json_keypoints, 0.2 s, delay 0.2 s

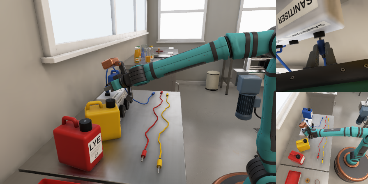R 818 179 190, 90 -4 -43, 4 100 -1, 16. Camera 180 866 497, 52 -79 -34, -84 -54 -2
{"arm": {"points": [709.6, 183.4, 241.9, 817.2, 161.1, 190.5, 818.5, 197.0, 190.2]}}

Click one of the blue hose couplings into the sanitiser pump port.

{"arm": {"points": [712.4, 183.5, 226.6, 819.2, 168.4, 173.0, 820.0, 188.4, 172.7]}}
